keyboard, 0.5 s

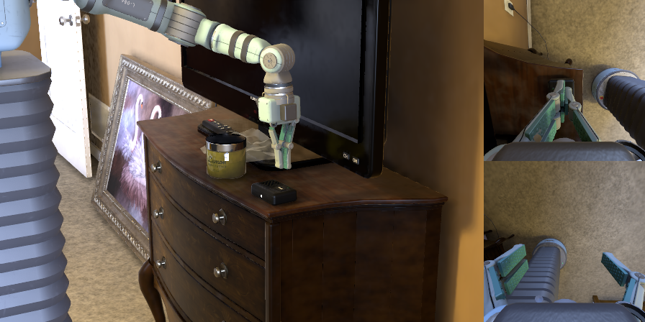R -552 363 1120, 0 100 0, -90 0 -43, 120. L 82 543 1738, 4 100 -6, -87 0 -50, 0. Camera 649, 0 30 95, 100 1 0

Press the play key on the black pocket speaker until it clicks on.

L> d4 f47 w2
